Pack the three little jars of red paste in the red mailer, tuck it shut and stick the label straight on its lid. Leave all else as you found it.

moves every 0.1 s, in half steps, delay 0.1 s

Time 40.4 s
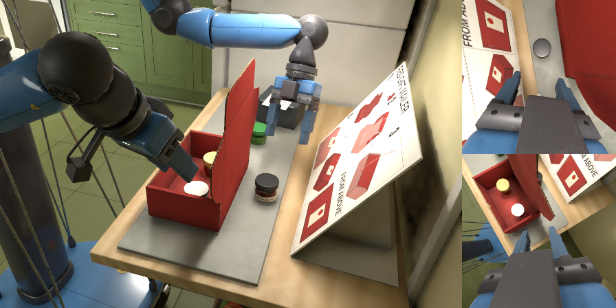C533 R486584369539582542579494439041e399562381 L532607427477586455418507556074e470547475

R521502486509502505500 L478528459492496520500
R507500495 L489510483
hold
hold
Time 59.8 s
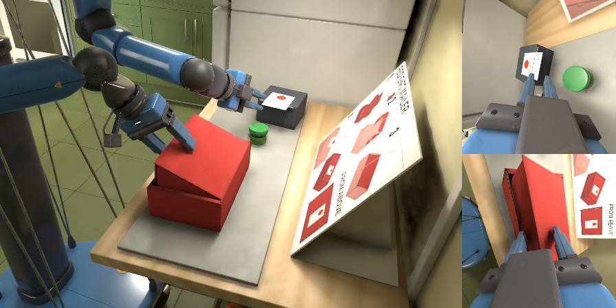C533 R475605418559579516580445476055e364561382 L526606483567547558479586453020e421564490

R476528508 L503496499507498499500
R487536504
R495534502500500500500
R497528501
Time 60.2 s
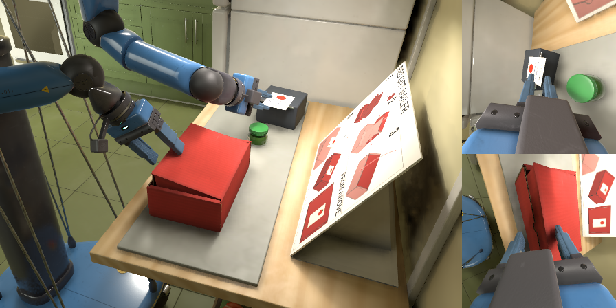C533 R470611419559579515580445476064e361560380 L527606484566544561480588458020e422564489

R500522500
R500516500
R500510500
R500506500
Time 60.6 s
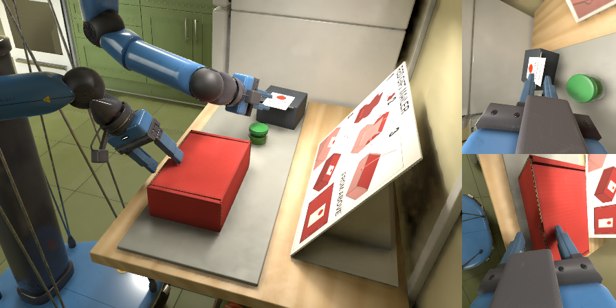C533 R470615419559579516580445476064e361560380 L527606483566544561480588457020e422564489

R500500500499500502497
R501484498503500504500
R503464495505502507500
R507448483511508517483
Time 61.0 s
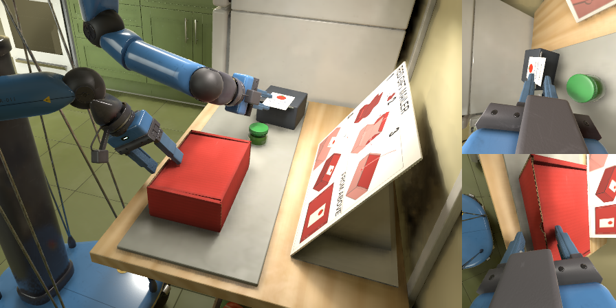C533 R470613419557580516581447476064e362561381 L527606483566544561480588457020e422564489

R514442473517512527465
R534448461521514533500
R558458449522516536477 L502500501
R574468440520516535500
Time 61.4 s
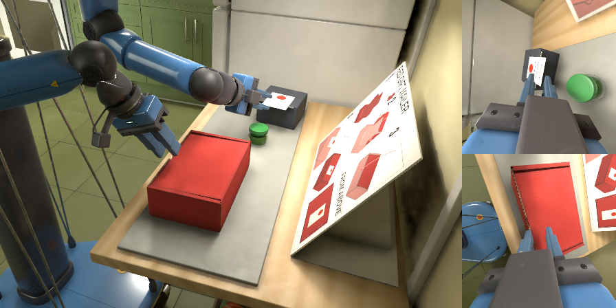C533 R475602412542588523587469462022e376563389 L527606484566544561481588457020e422564489

R580476438516516533492
R568482448513514527500
R550486461509510518500
R526492480503506511500
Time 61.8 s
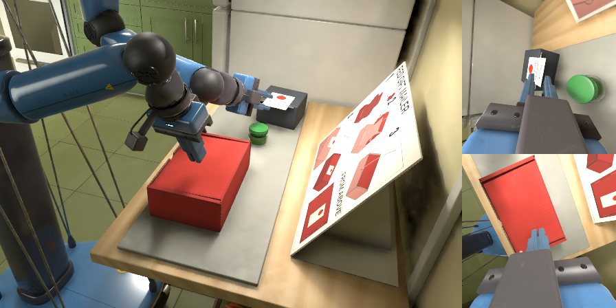C533 R491597400524592531586494450003e400562388 L528606484566544561480588457020e423564489

hold
hold
hold
hold
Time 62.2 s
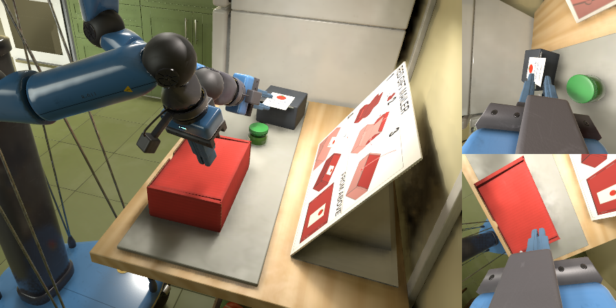C533 R492596398522592532586497448003e403562388 L527606484566544561481588457020e423564489

hold
hold
L498498499
hold
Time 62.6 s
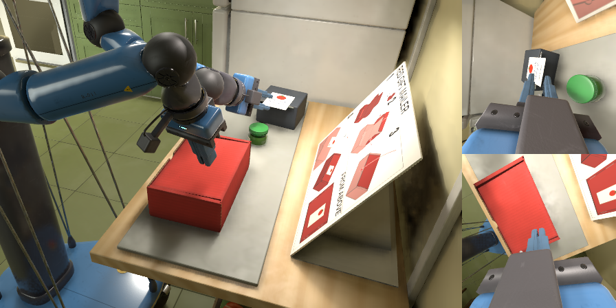C533 R493596398522592532586497448003e403562388 L528606483566544561480588457020e422564489

hold
hold
hold
L515514515
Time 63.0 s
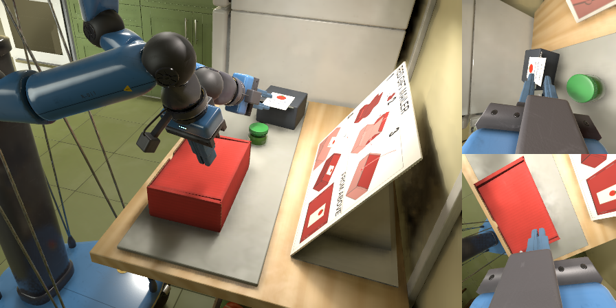C533 R493596398522592532586497448003e403562388 L527606483566544561480588457020e422564489

L531528527
L531526527
L525516522500502500497
L513498514
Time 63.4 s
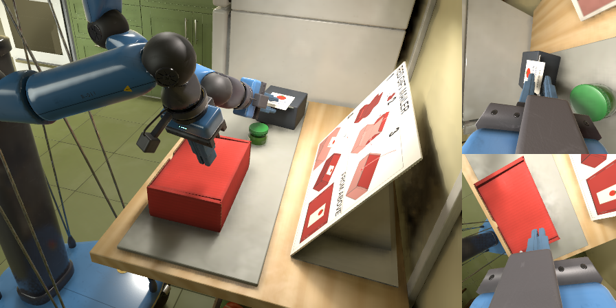C533 R493596398522592532586497448003e403562388 L534611489566544561480588458020e426563488

L503484506
L499486502
hold
hold
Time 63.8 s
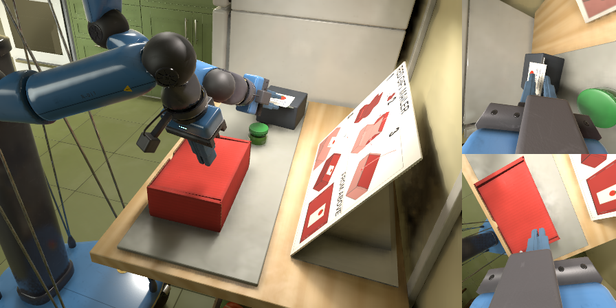C533 R492596398522592532586497448003e403562388 L534609490566544561480588458017e426563488

L500500500500500500483
hold
hold
hold
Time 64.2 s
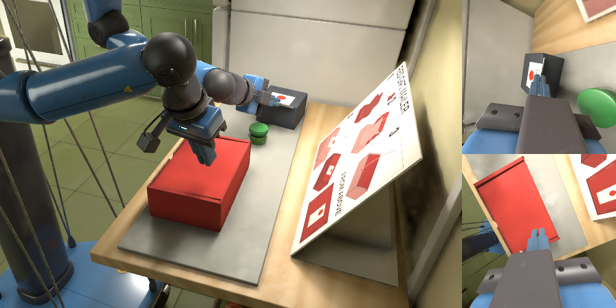C533 R493596398522592532586497448003e403562388 L534609490566544561480588458000e425563488

hold
hold
L499482502
L498462499
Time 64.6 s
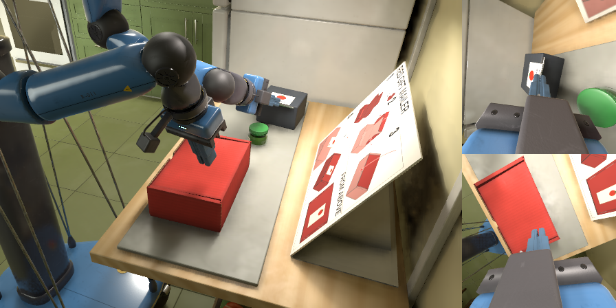C533 R493596398522592532586497448003e403562388 L534607490566544560480588458000e425563488

L492458489498502504500
L485460476496510507500
L472464454491522513500
L457468430488534519500
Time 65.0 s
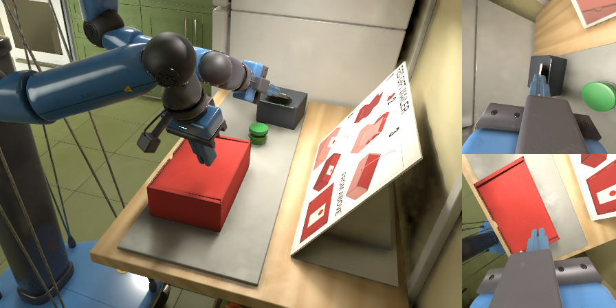C533 R493596398522592532586497448003e403562388 L531598484568550553471585456000e420564491

L443468410487544520500
L435468396485552519500
L432470388485558515500
L431472385486562509500
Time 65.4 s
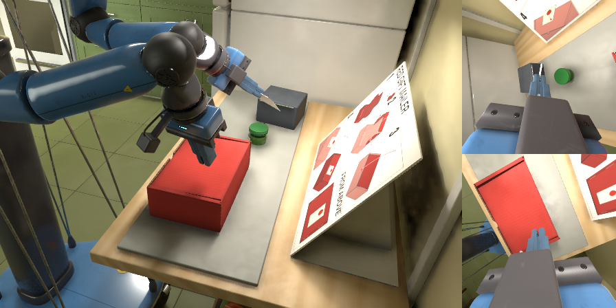C533 R493596398522592532586497448003e403562388 L517591462574564519444575465000e410563499

L430474384487564502500
L428480383488564498500
L426496382491564495500
L426514387494564495500
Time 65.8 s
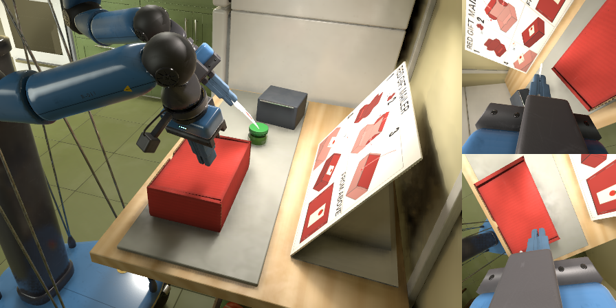C533 R493596398522592532586497448003e403562388 L500587436574564478433574490000e404560509

L434526398497560492500
L442530413498552490500
L456528434497538492500
L468522454498526495500
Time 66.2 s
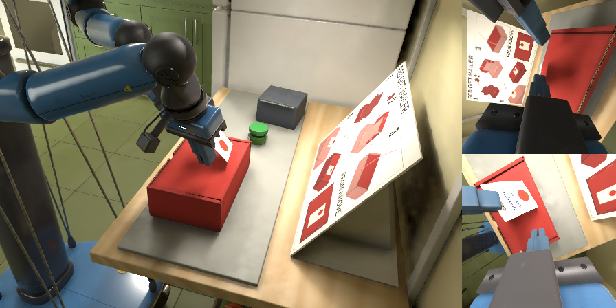C533 R493596398522592532586497448003e403562388 L487593418564559451439578513000e405560513

L483512476499514497500
L495504493498506499500
hold
hold
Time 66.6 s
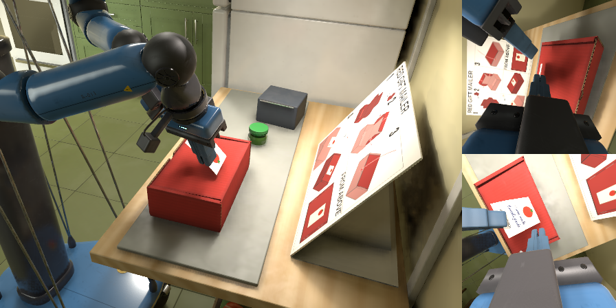C533 R493596398522592532586497448003e403562388 L485595415562558446441579517000e405560513

R503502508 L499512497
R507504522 L497526496
R512508538 L488532501
R515514549 L481536506
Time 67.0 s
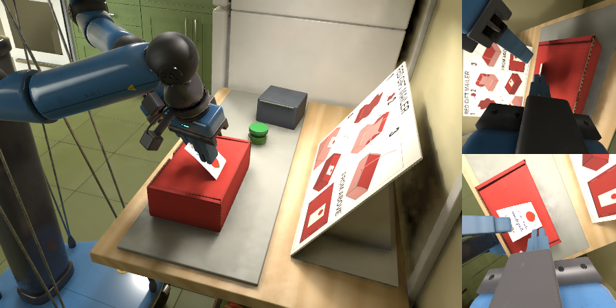C533 R494597403522592532586497448003e404561388 L484599414561558446441579517000e406560514

R517522554 L483532507
R514532550 L488526505
R509540534 L494520503
R507542517 L497512501
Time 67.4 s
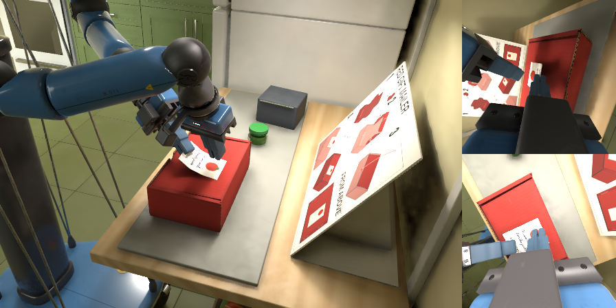C533 R497605413522592531586497448003e405561391 L481606415562558446441579517000e406559515

R502538505 L498506499
R500528500
R500514500
hold
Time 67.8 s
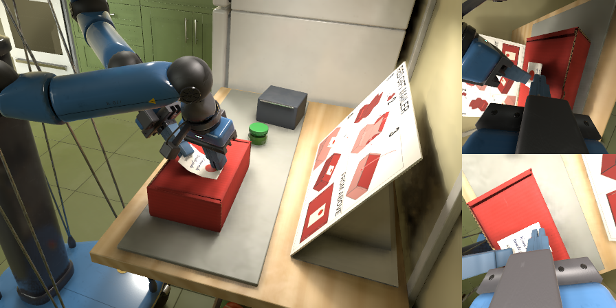C533 R498610414522592532586497448002e405561391 L481606415562558446441579517000e406559515

hold
L500500500
hold
hold
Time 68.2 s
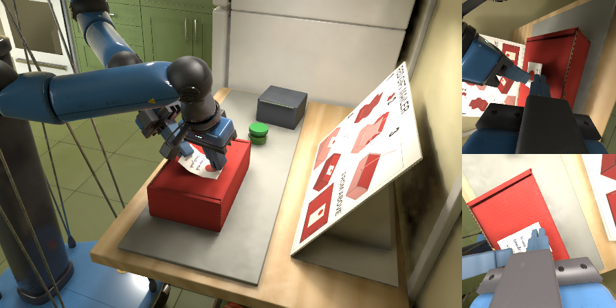C533 R498610414522592532586497448002e405561391 L481606415562558446441579517000e406559515

hold
hold
hold
hold
hold
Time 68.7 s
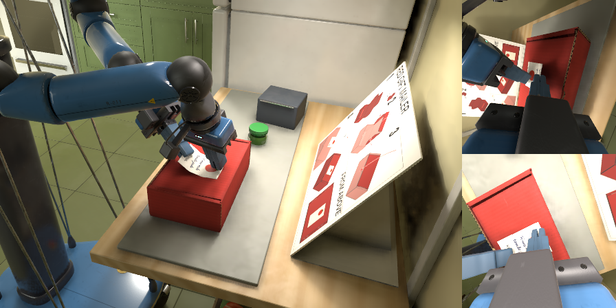C533 R498610414522592532586497448002e405561391 L481606415562558446441579517000e406559515

L500500500500500500512
hold
hold
hold
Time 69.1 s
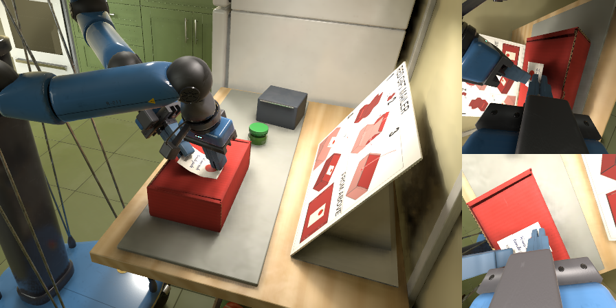C533 R498610414522592532586497448002e405561391 L481607415562557446441579516012e406559515

L498496504
L486484513
R500504500 L475472526502502501506
R495494502 L482470538505502503500
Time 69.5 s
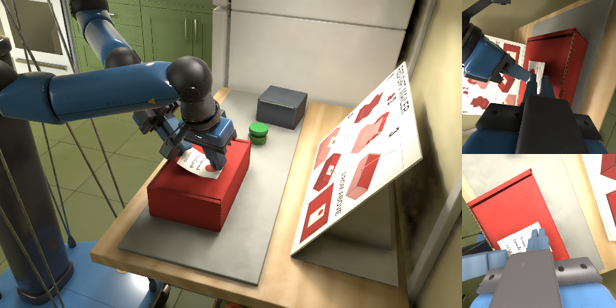C533 R498610414522592532586497448002e405561391 L478603418561558446441579517018e404558520

R487484502 L501472550510498507512
R471484508 L520470565515498515500
R459496510 L532470578519498519512
R471514508 L539468586523498521500
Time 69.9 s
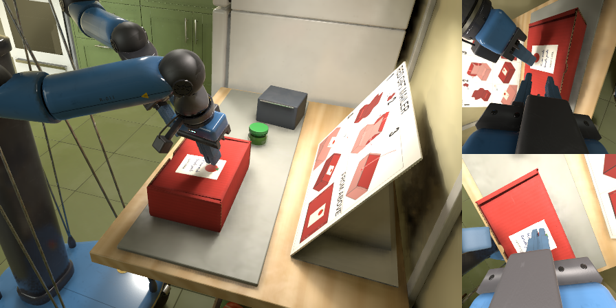C533 R492608416522592531586497448003e400562391 L482597433555569454433570525043e394556518

R490524502 L543470586523498521507
R498516499 L541474573518498516500
R500504500 L532482555516498513500
R497494501 L518492530
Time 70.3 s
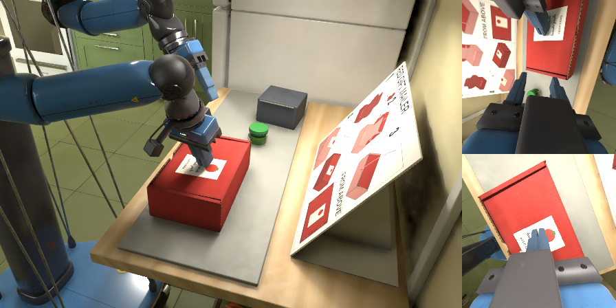C533 R491610416522592532586497448003e398562391 L489591449546582465425557533050e393558505

R487486504 L506498510503500504500
R468488510 L499500502
R456498511
R469512507
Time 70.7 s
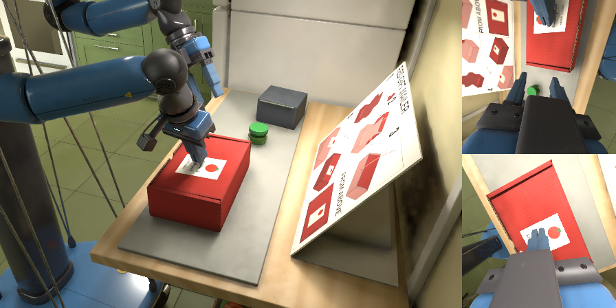C533 R485609418522592531586497448003e393563390 L490591450544583466424555534050e393559504

R489520503
R499514502
R502508501500500500500
hold
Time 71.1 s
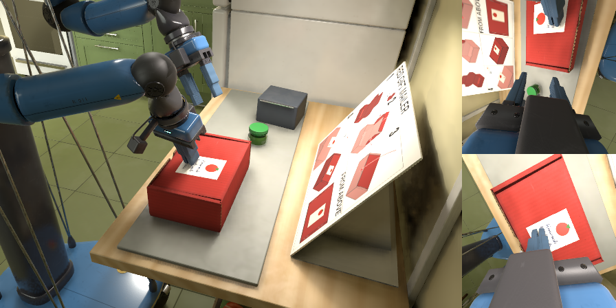C533 R483610418522592531586497448003e391563390 L490590450545583466424555534050e393559504

hold
R502492496
R500476491500502500517
R500460470503510499500
R492452446504518500537
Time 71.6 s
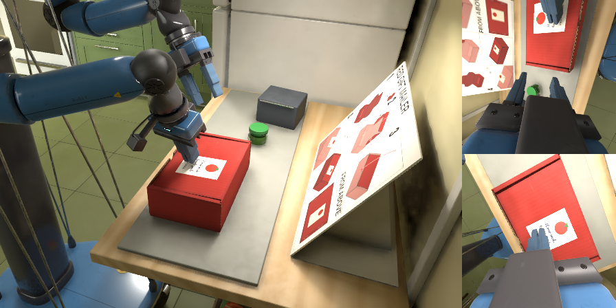C533 R483607416523592531585497447003e390563390 L490591450545583466424555534050e393559504

R487444426504524500500
R486442418504526500540
R490452429504522500532
R493466444504518500500
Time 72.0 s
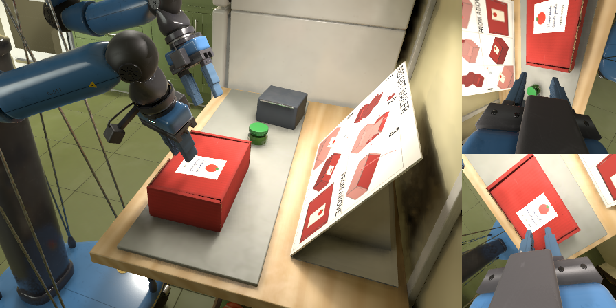C533 R480595400529591530574499433040e387564389 L490590450545583466424555534050e393559504

R497482471502510501500
R499494493
hold
hold
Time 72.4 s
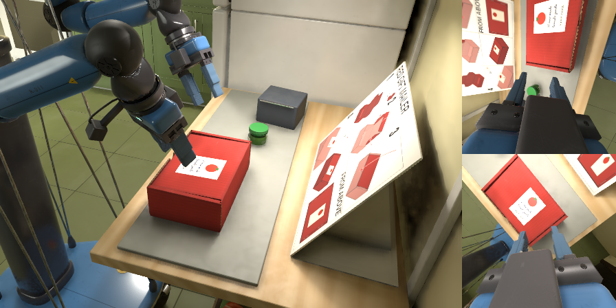C533 R480591395530591530570500428050e387564389 L490591450545583466424555534050e393559504

R500500500
hold
hold
hold
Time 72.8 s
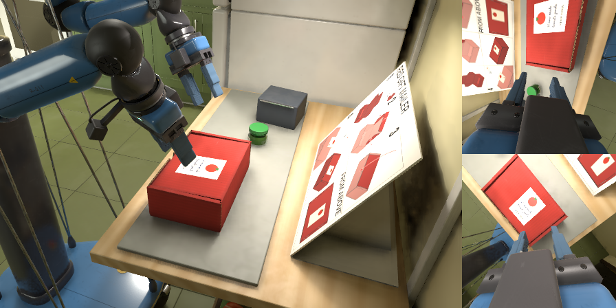C533 R480591395530591529570500428050e387564389 L490591450545583466424555534050e393559504

hold
hold
hold
